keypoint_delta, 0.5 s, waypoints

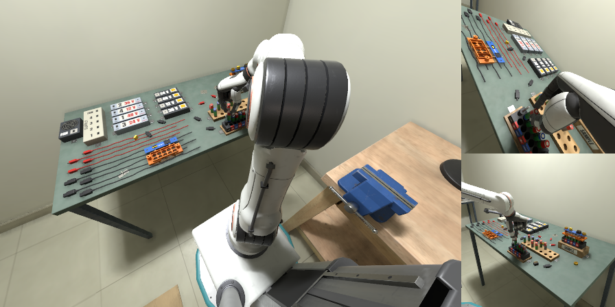R -9 474 613, -3 100 2, -86 -3 51, 4, tips 21 47 176, 23 82 178, 10 64 89, -14 61 80, -31 59 72. Base. Camera 589, 0 80 60, 100 0 0

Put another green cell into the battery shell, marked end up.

R500508502496500502504500498t501508498i502492497m500500500r500500500l501500500 B500500500
